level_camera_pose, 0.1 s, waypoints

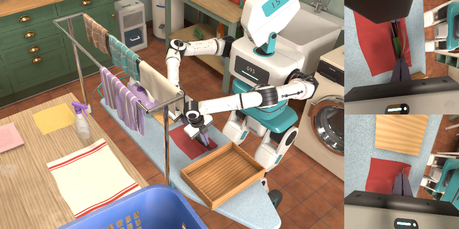R 74 1194 1293, 28 94 20, 74 -34 58, 2. L 151 1194 1179, 29 94 20, 77 -35 54, 2. Base. Camera 2102, 0 66 76, 100 1 0
R518799573528594520574466558002 L538799545529594520577465554002 B500500500

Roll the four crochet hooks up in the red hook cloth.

R518799573525595517575470559003 L537799545525595517578470554003
